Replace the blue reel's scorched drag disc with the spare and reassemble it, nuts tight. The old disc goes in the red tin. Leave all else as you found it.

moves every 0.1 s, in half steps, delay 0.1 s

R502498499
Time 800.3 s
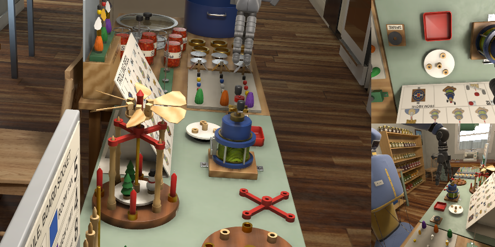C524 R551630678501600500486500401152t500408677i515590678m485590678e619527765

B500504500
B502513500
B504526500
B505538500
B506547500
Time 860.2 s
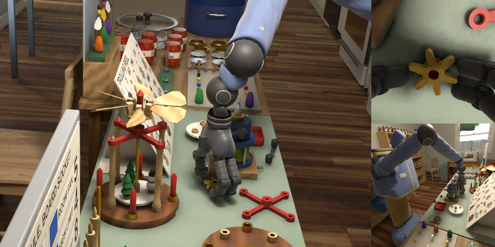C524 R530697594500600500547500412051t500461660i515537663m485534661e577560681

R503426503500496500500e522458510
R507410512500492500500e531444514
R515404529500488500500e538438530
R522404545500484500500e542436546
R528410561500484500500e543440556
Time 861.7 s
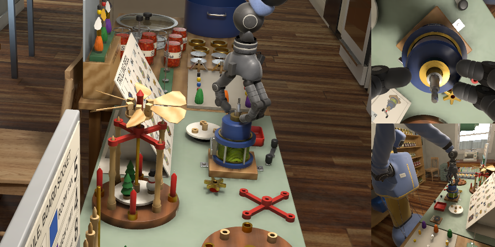C524 R545662628500600500568500427050t500463660i515536662m485535662e601531715

hold
hold
hold
Rt500505498i500496499m500496499
Ri500495499m500495499
Rt500504499
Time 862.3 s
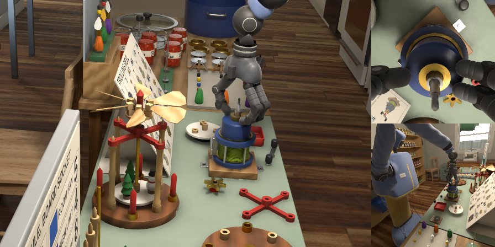C524 R545663628500600500568500427048t500464660i515535661m485534661e600532715

Rt500503500i500495500m500494500
Rt500506500i500495500m500495500
Ri500495500m500495500
Rt500504500i500495500m500495500
Rt500498500i500495500m500495500
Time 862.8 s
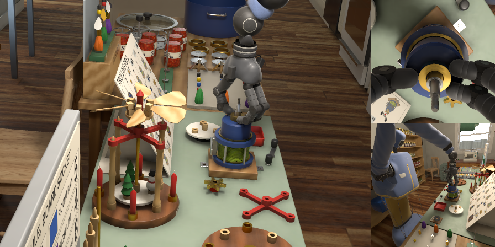C524 R545664628500600500568500427032t500472659i515527660m485526660e600532715

Ri500499500m500499500
Rt500504498i500497498m500497498
Rt500510495i500494496m500494496
Rt500513494i500490495m500490495
Rt500511495
R502484499t500512496i500489496m500488496
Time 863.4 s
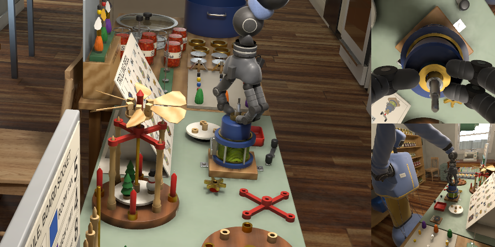C524 R545664628500600500568500427027t500473657i515523659m485523660e600532715

R502466499
R502446499m500488495e523476500
R500430498e530468497
R503424497e532468498
R503422497e530468497
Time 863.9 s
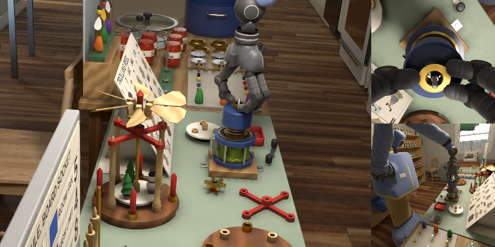C524 R545653629500600500568500427027t500474658i515523660m485523660e605527715

R500422498e530468495
R500424498e531470491
R499428496e530474489
R494436492e523478483
R478462480e500492469
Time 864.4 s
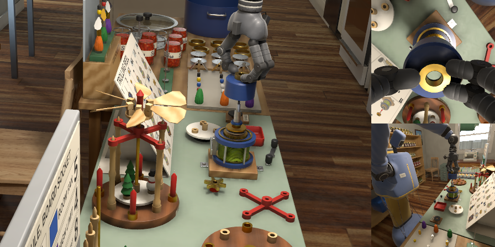C524 R545633628500600500568500427027t500474658i515523660m485523660e614518714

R461496465e475508452
R446534453e455526443
R439558447e441542440
R443572450e438552445
R446578453e439556449
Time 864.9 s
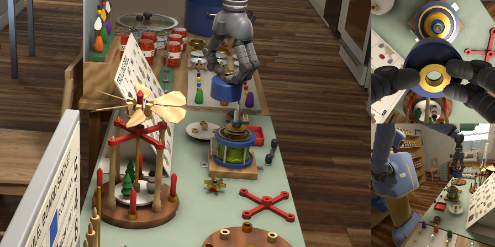C524 R534635619501600500568500427027t500474658i515523660m485523660e607521701

R451582457e442558454
R453586459e443562457
R456592462e444566459
R461594465e447568464
R468598471e450570469
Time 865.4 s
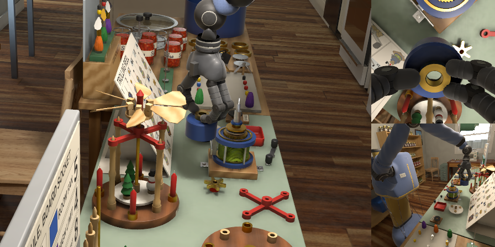C524 R519658608501600501568500427027t500474658i515523660m485523660e592537687

R474598479e453570475
R486592484e460562486
R492580490e467554492
R499558496e478540498
R502536499e485528500
